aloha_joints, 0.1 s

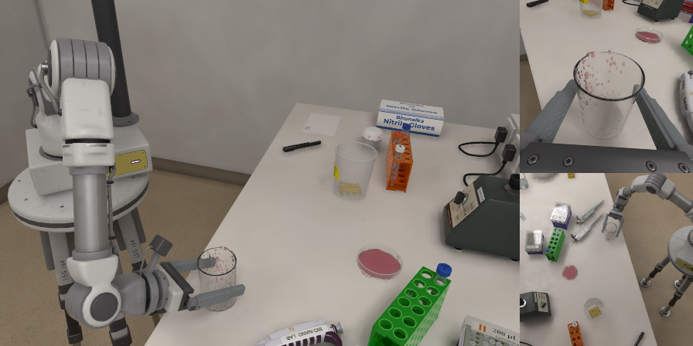R joints -7 63 -14 89 75 87 25, 498 188 950, -19 91 -38, 98 21 0, 80. Torso joints 370. Camera 1012 -19 1514, -75 41 -52, 47 88 2
[-0.115, 1.101, -0.249, 1.562, 1.317, 1.512, 0.433, 1.00, 0.370]

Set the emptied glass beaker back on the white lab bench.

[-0.115, 1.101, -0.249, 1.562, 1.317, 1.512, 0.433, 1.00, 0.370]
